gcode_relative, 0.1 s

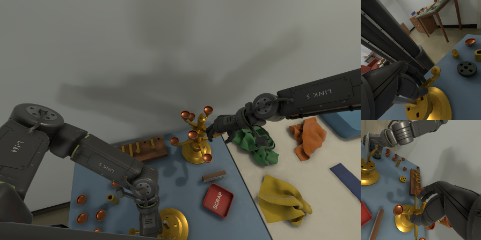R 434 -100 288, 0 0 -100, 14 99 0, 40, tips 13 13 104, 20 66 106, 5 66 105, -9 34 56, -18 33 50. L 163 114 146, -2 6 -100, 97 23 0, 8, tips 12 -29 105, 20 -50 105, 5 -49 105, -9 -35 47, -18 -36 43. Base. Head 5 53. Camera 128 6 793, 60 5 -80, 9 -100 0

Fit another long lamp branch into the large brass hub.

T1 G91 G1 X0.0 Y0.0 Z0.0 A0.0 B0.0 C0.0 S39.9
T2 G91 G1 X0.0 Y0.0 Z0.0 A0.0 B0.0 C0.0 S0.0
